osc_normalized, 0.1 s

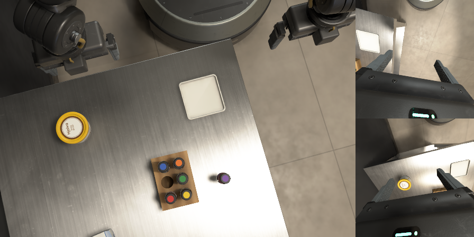R 474 -420 176, 0 0 -100, 0 100 0, 110. L 527 3 161, 0 0 -100, 0 100 0, 110. Camera 722 -305 928, -13 4 -99, 26 97 0

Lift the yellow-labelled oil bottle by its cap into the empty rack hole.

[0.082, 0.037, -0.013, 0.031, -0.072, 0.063, -0.27, 0.000, 0.000, 0.000, 0.000, 0.000, 0.000, -1.00]
